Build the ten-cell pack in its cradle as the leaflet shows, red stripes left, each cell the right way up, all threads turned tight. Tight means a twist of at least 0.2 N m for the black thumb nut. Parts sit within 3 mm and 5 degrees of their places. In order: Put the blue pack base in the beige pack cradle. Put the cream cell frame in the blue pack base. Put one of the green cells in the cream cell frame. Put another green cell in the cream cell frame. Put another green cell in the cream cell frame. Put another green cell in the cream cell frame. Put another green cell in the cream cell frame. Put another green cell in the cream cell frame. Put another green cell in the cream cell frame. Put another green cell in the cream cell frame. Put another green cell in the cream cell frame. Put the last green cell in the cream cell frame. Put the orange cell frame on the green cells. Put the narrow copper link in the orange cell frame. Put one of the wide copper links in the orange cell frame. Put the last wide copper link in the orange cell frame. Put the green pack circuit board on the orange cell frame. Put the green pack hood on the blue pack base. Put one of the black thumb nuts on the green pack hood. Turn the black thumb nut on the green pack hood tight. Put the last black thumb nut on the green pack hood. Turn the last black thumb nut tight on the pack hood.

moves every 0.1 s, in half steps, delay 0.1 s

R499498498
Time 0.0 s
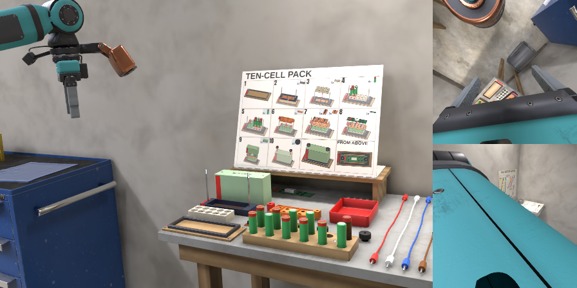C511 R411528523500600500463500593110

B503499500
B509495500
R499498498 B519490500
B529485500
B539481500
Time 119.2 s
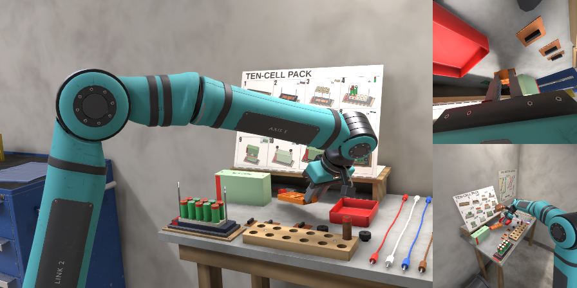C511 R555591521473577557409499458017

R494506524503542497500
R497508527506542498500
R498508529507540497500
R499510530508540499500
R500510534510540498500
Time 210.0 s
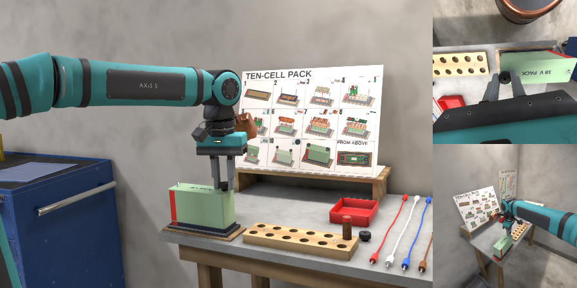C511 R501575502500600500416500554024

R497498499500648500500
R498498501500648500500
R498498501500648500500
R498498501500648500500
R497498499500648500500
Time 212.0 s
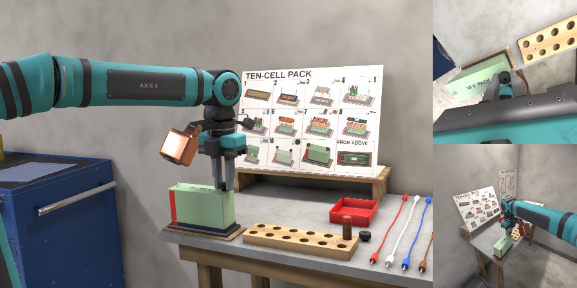C511 R501575502500600500576500435024

R497498499500500500510
R497498499500500500507
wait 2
R500496500500494500500
R500496500500458500500
R499498498500414500500
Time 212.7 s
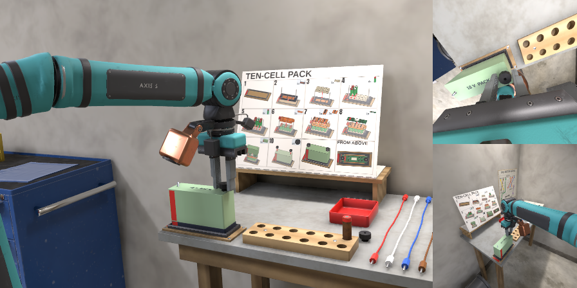C511 R501575502500600500576500435031

R499498498500380500500
R497498499500364500500
R497498499500360500500
R497498499502358499500
R499498498502358499500
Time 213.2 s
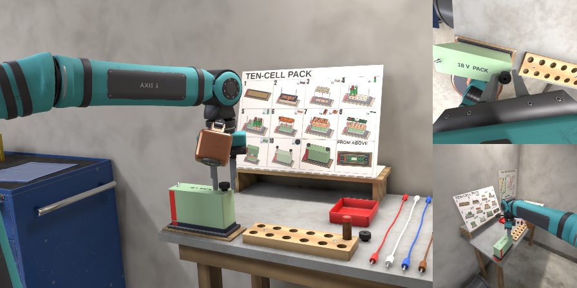C511 R501575502499600500599501511031

R499498498502358499500
R499498498499358498500
R497498499499356498500
R497498499501356497500
R497498499502356499500
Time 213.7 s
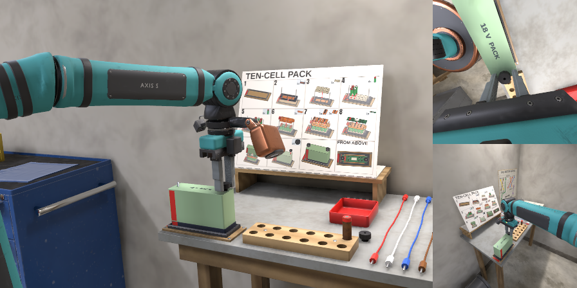C511 R501575502499600500555501584031

R497498499502358499500
R499498498500358500500
R499498498500358500500
R499498498500358500500
R497498499502358499500
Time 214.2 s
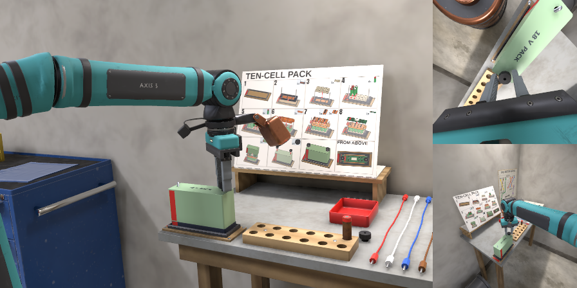C511 R501575502500600500462500592031

R497498499502358499500
R497498499501356502500
R499498498501356502500
R500498500501356502500
R500498500500358500500
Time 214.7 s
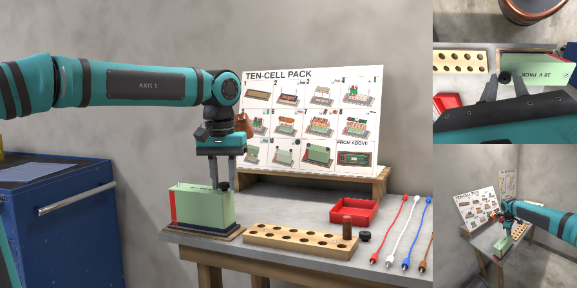C511 R501575502500600500401500510031

R497496499500358500500
R497498499500358500500
R497498499500358500500
R499498498501358502500
R499498498500358500500
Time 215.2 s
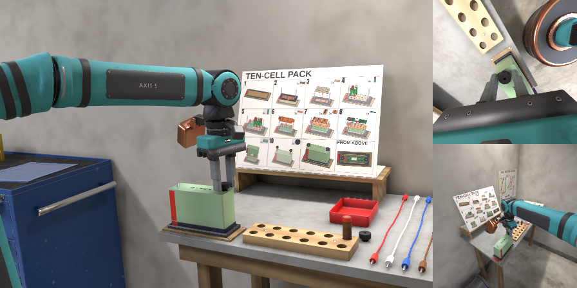C511 R501575502500600500428500430031

R499498498500360500500
R497498499500378500500
R497498499498402501500
R497498499498438501500
hold
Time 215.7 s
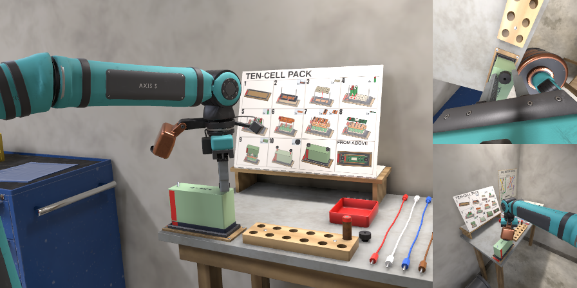C511 R501575502500600500509500400031

R500498500500488500500
hold
hold
R497498499500500500487
hold
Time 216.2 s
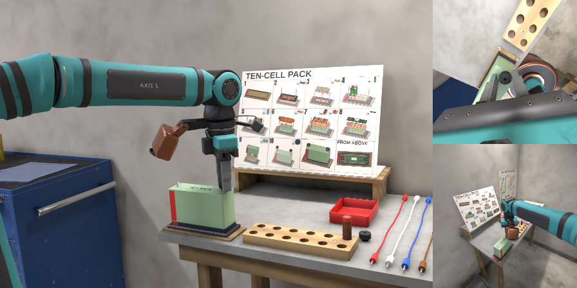C511 R501575502500600500523500403031

hold
hold
R497498499500506500500
R497498499500544500500
R497498499500588500490
R499498498500624500500
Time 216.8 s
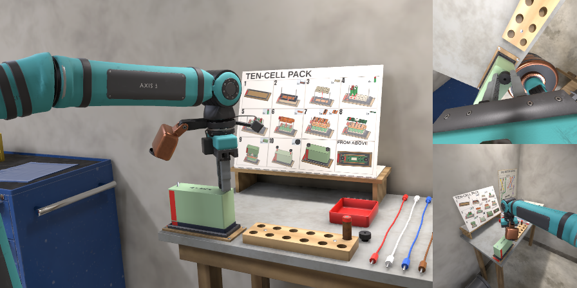C511 R501575502500600500518500402024

R497498499500640500500
R497498499500646500500
R497498499500648500500
R497498499500648500500
R497498499500648500500
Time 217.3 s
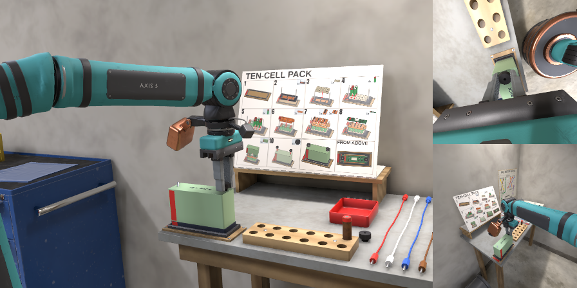C511 R501575502500600500426500432024

R497498499500648500500
R499498498500648500500
R499498498500648500500
R500498500500648500500
R500498500500648500500
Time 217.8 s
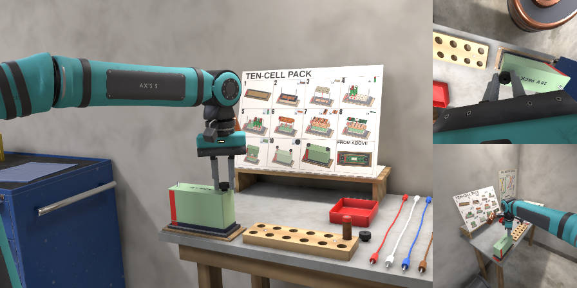C511 R501575502500600500403500526024

R500498500500648500500
R497498499500648500500
R497498499500648500500
R497498499500648500500
R497498499500648500500
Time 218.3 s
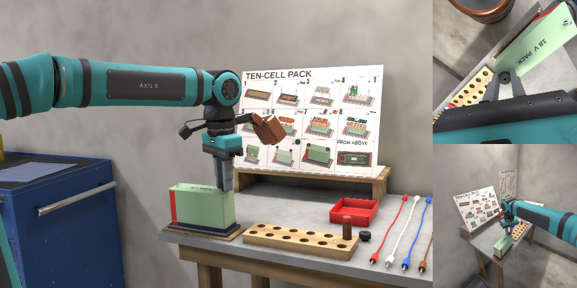C511 R501575502500600500471500596024

R497498499500648500500
R499498498500648500500
R499498498500648500500
R499498498500648500500
R499498498500648500500
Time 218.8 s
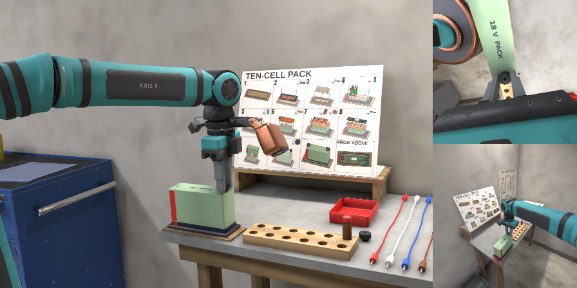C511 R501575502500600500565500576024

R499498498500648500500
R497498499500648500500
R497498499500648500500
R497498499500648500500
R497498499500642500500
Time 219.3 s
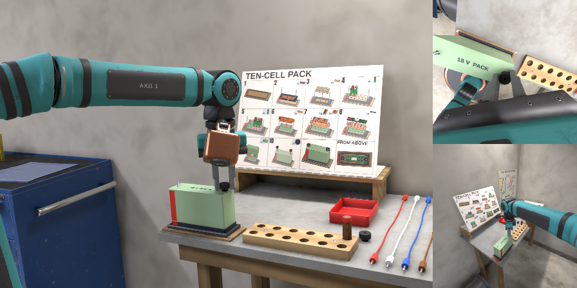C511 R501575502500600500600500495024

R497498499500604500500
R497498499500560500500
hold
hold
hold
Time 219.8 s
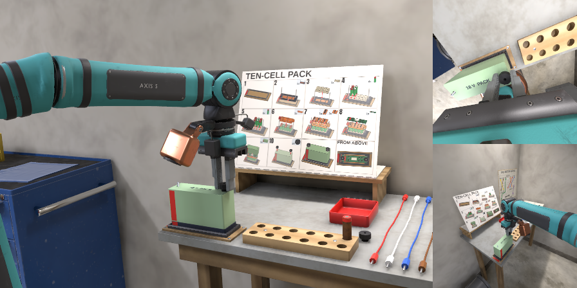C511 R501575502500600500576500435024

hold
R498498501500500500510
R498498501500500500507
hold
R499498498
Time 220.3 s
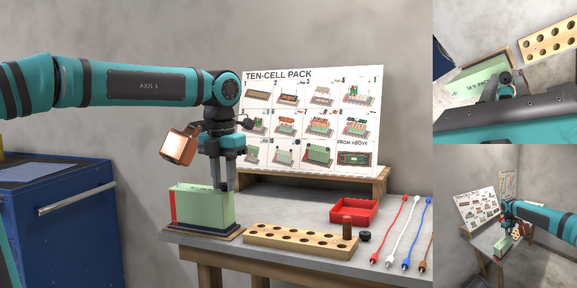C511 R501575502500600500576500435031

R499498498500492500500
R499498498500456500500
R499498498500414500500
R497498499500382500500
R497498499500366500500
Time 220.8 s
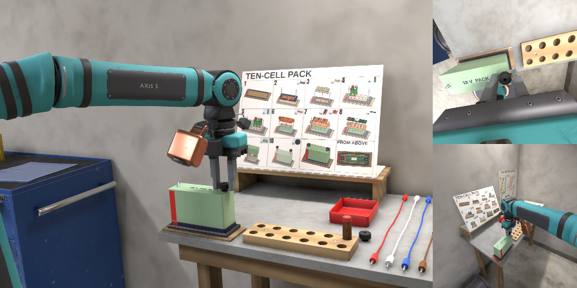C511 R501575502500600500590500457031

R497496499500360500500
R497496499500358500500
R499498498502356499500
R499498498502356499500
R499498498502358499500
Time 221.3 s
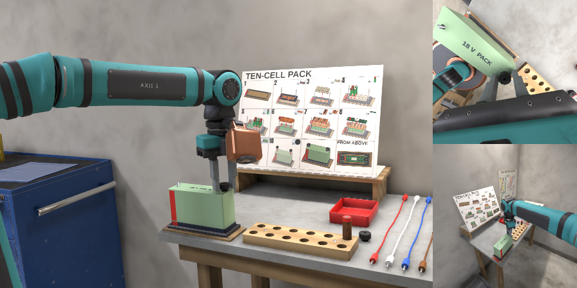C511 R501575502499600500587501548031

R497498499501358497500
R497498499499358498500
R497498499499358498500
R499498498500358500500
R499498498502356499500
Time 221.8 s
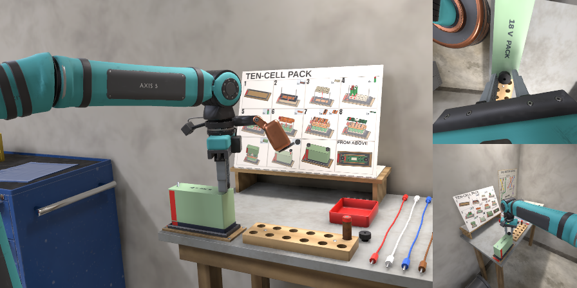C511 R501575502500600499500501600031

R499498498503356501500
R497498499502356499500
R497498499500358500500
R497498499500358500500
R497498499500358500500
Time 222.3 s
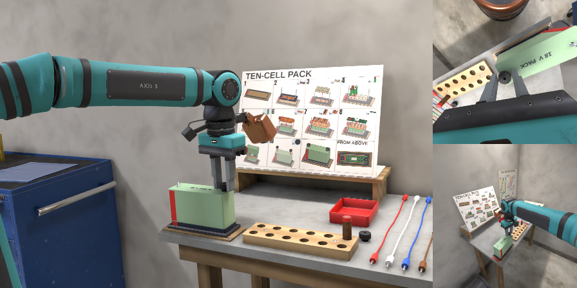C511 R501575502500600500423500563031

R499498498501358502500
R499498498501358502500
R499498498501358502500
R500498500500356500500
R498498501500356500500
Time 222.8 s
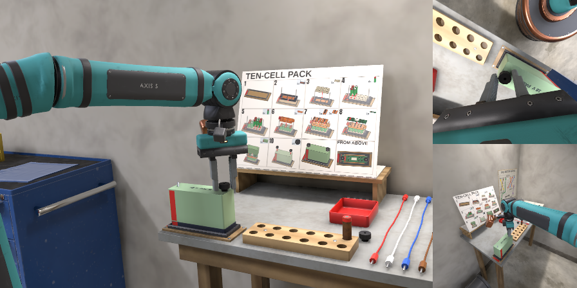C511 R501575502500600500404500472031

R497498499500356500500
R497498499501358502500
R499498498501358502500
R499498498500362500500
R499498498500378500500
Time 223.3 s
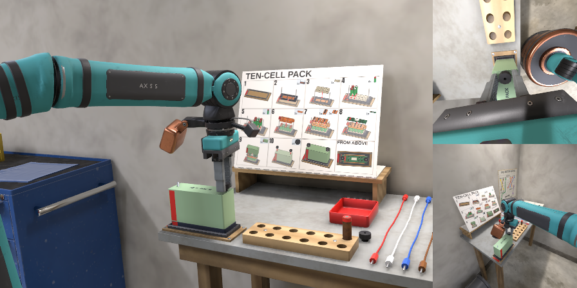C511 R501575502500600500478500402031

R497496499500402500500
R497496499500438500500
R498498501500468500500
hold
hold
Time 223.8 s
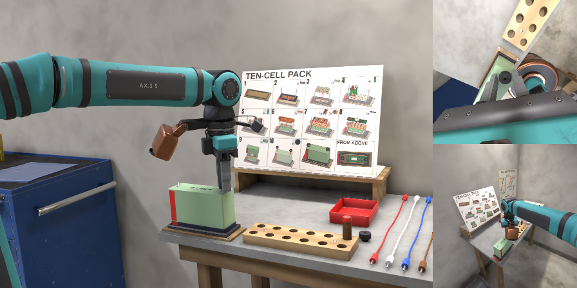C511 R501575502500600500522501402031

R499498498
R499498498500500500487
hold
hold
hold
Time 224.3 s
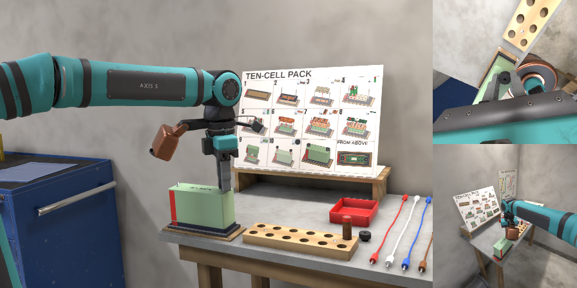C511 R501575502500600500523500403024

R497498499500508500500
R497498499500544500500
R497498499500588500490
R497498499500622500500
R497498499500640500500
R497498499500646500500
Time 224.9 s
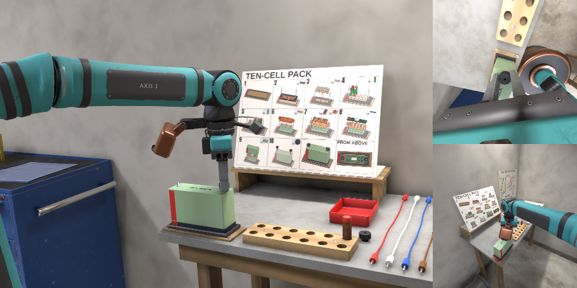C511 R501575502500600500487500401024

R497498499500648500500
R497498499500648500500
R497498499500648500500
R499498498500648500500
R499498498500648500500
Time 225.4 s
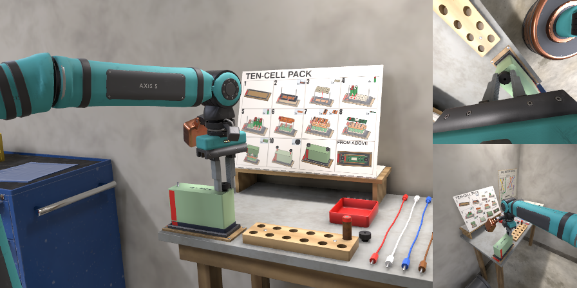C511 R501575502500600500410500457024

R499498498500648500500
R499498498500648500500
R498498501500648500500
R498498501500648500500
R498498501500648500500
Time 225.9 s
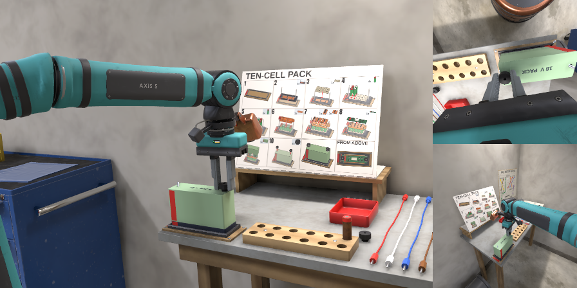C511 R501575502500600500422500562024

R497498499500648500500
R499498498500648500500
R499498498500648500500
R499498498500648500500
R499498498500648500500
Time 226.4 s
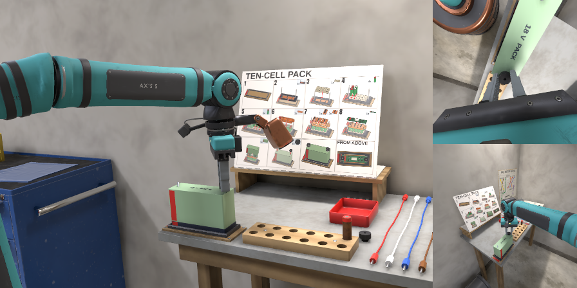C511 R501575502500600500501500600024

R499498498500648500500
R499498498500648500500
R499498498500648500500
R497498499500648500500
R497498499500648500500
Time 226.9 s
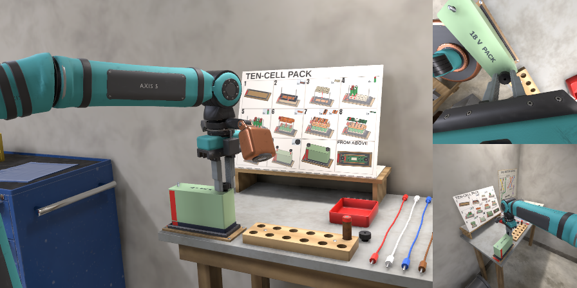C511 R501575502500600500585500553024

R497498499500648500500
R497498499500648500500
R497498499500640500500
R497498499500604500500
R497498499500560500500
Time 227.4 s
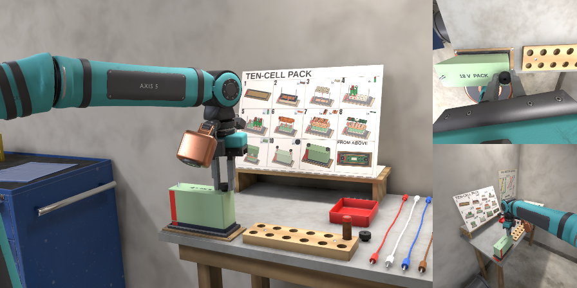C511 R501575502500600500590500457024

hold
hold
hold
hold
R498498501500500500510
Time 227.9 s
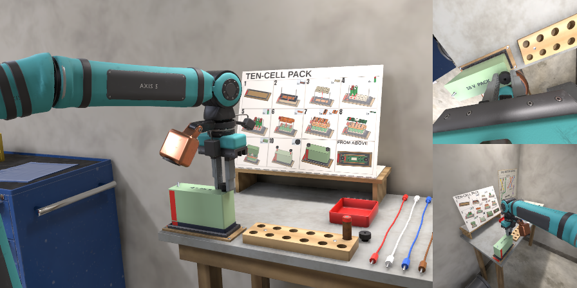C511 R501575502500600500576500435024

R498498501500500500507
hold
R499498498
R499498498500492500500
R499498498500454500500
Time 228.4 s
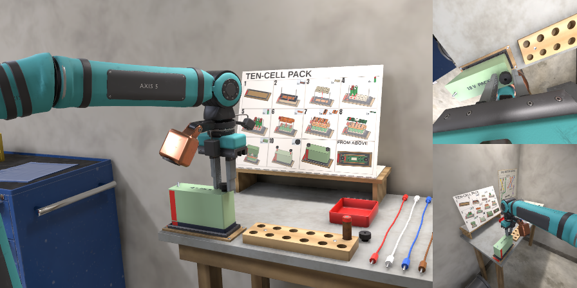C511 R501575502500600500576500434031

R499498498500412500500
R497498499500376500500
R497498499500360500500
R497498499500354500500
R499498498501354497500
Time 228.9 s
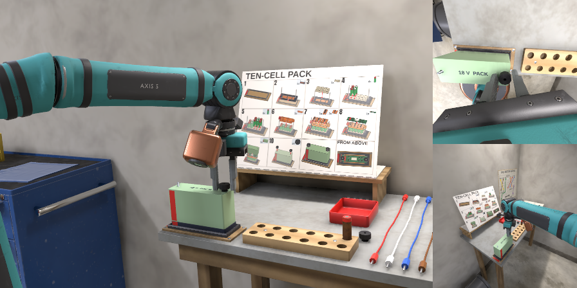C511 R501575502499600500599501484031

R499498498501354497500
R497498499502352499500
R497496499500352500500
R497498499500352500500
R499498498502352499500
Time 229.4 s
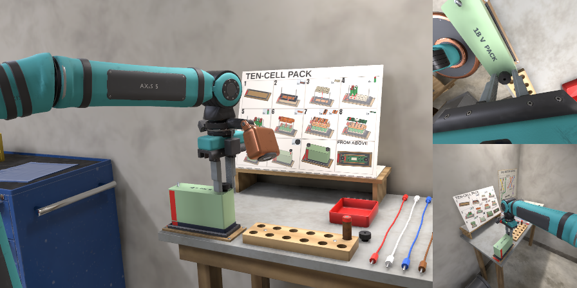C511 R501575502499600500558501581031

R499498498502354499500
R499498498502354499500
R497498499502354499500
R497498499502352499500
R497498499502352499500
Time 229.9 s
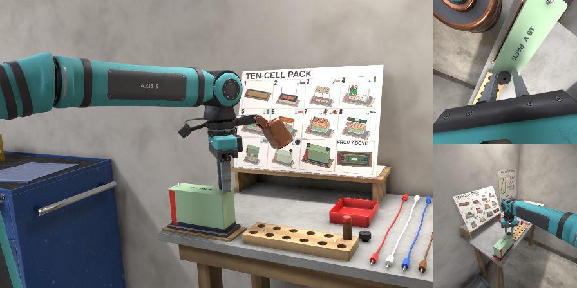C511 R501575502499600500473500596031

R499498498502352499500
R499498498500352500500
R499498498500352500500
R498498501500352500500
R498496501500354500500
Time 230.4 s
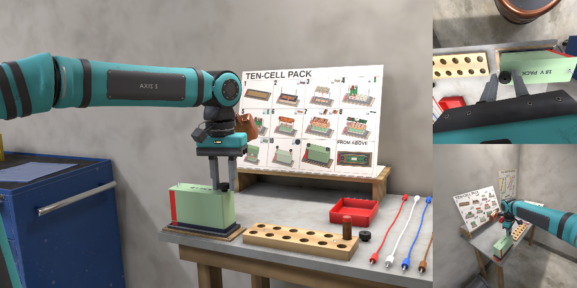C511 R501575502500600500402500518031

R497496499500354500500
R499498498501354502500
R499498498501356502500
R499498498501374502500
R497498499500400500500
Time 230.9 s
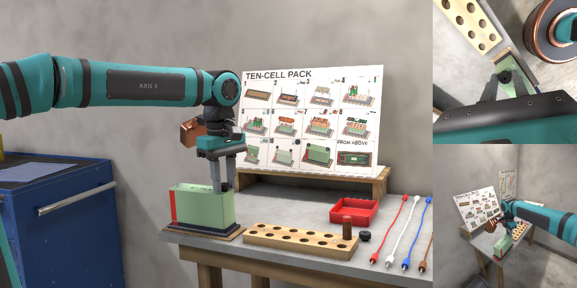C511 R501575502500600500424500434031

R497498499500436500500
hold
hold
hold
hold
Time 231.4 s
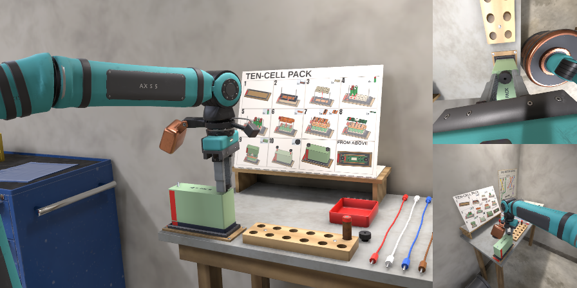C511 R501575502500600500461500408031

R499498498500500500469
hold
hold
hold
R499498498500508500500
R499498498500542500500
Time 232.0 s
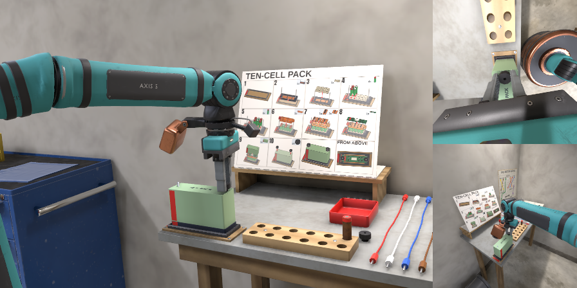C511 R501575502500600500462500408024

R499498498500582500500
R499498498500614500500
R499498498500630500500
R497498499500636500500
R497498499500638500500
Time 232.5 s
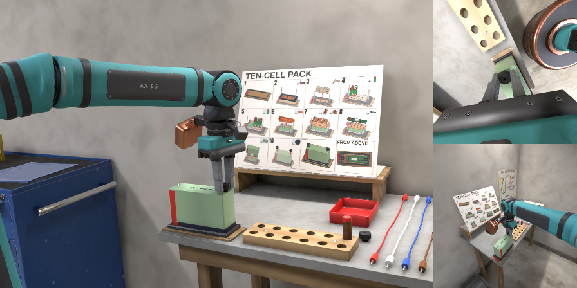C511 R501575502500600500421500439024

R497498499500638500500
R497498499500638500500
R497498499500636500500
R497498499500636500500
R497498499500638500500
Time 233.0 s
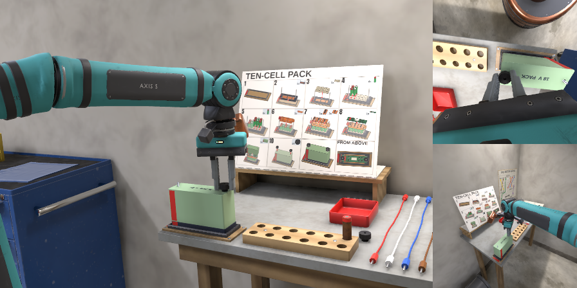C511 R501575502500600500404500528024

R497498499500638500500
R497498499500638500500
R497498499500638500500
R497498499500638500500
R497498499500638500500
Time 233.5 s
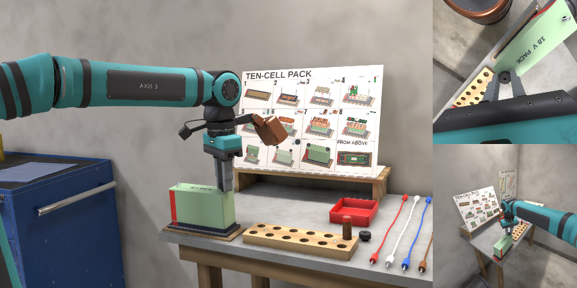C511 R501575502500600500475500597024

R497498499500638500500
R497498499500636500500
R497498499500624500500
R497498499500610500500
R498498501500600500500
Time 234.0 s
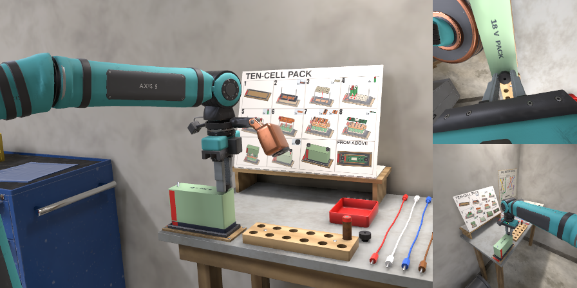C511 R501575502500600500554500584024

R498498501500594500500
R498498501500592500500
R498498501500588500500
R500498500500566500500
hold
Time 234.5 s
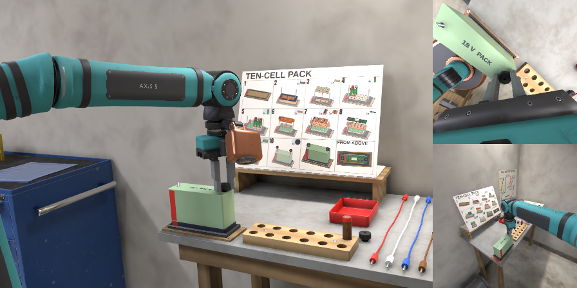C511 R501575502500600500595500530024

hold
hold
hold
hold
R500498500502504499510
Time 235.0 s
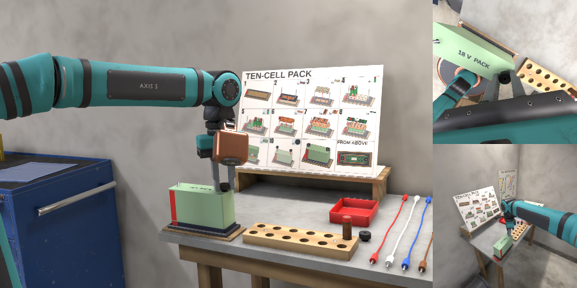C511 R501575502500600500598500519024

R500498500502502499509
hold
R497498499500502500500
hold
hold
hold
